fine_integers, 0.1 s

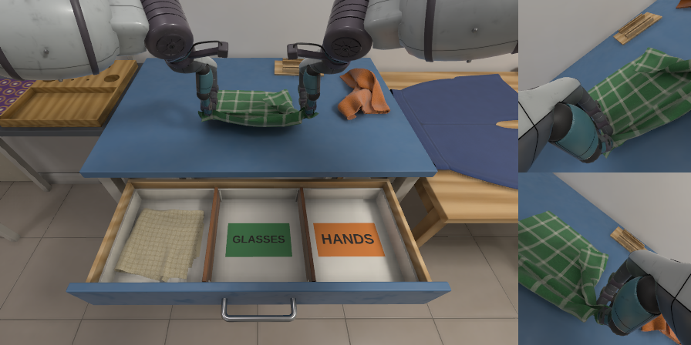R 791 -130 196, -9 -1 -100, 99 8 -9, 0, tips 20 51 151, 30 69 154, 6 67 152. L 789 132 197, -10 0 -99, -99 7 10, 0, tips 22 -50 152, 30 -68 154, 6 -66 153. Base. Head 0 50. Camera 230 0 598, 64 0 -77, 0 -100 0
79055,-12990,19562,-20933,-22607,1081,0,2016,5089,15137,2975,6917,15394,569,6727,15240,78939,13241,19723,20913,-22462,-1100,0,2207,-4978,15198,3005,-6834,15413,645,-6585,15301,0,0,0,-7,8743

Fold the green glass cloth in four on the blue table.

76917,-12984,15862,-21083,-22848,705,0,2302,6237,14722,2926,5968,15051,583,6559,15160,76709,13271,15957,21030,-22586,-771,0,2312,-6367,14693,2975,-5871,15065,662,-6241,15129,11,0,-1,-7,8730
